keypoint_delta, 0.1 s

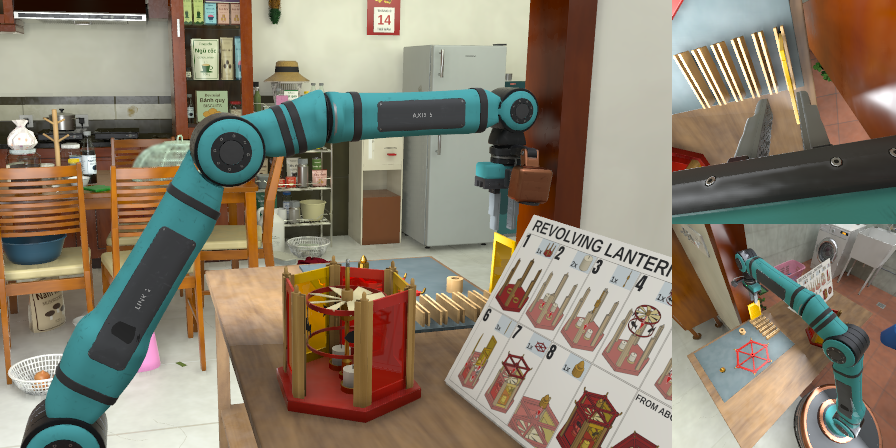R 334 300 1403, -1 100 -1, 97 1 25, 26. Camera 491, 0 21 98, 100 -1 0

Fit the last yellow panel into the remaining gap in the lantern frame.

R502502502501500500501500500
